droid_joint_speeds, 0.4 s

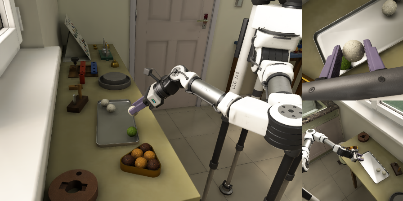R joints -38 82 99 138 142 63 -62, 621 -291 908, 49 -55 -68, -75 -66 0, 40. Torso joints 640. Camera 1079 306 1352, -59 -65 -48, -76 65 6

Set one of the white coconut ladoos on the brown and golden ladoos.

[-0.61, 0.07, 0.05, 0.06, -0.08, -0.19, 0.15, 0.66, 0.002]
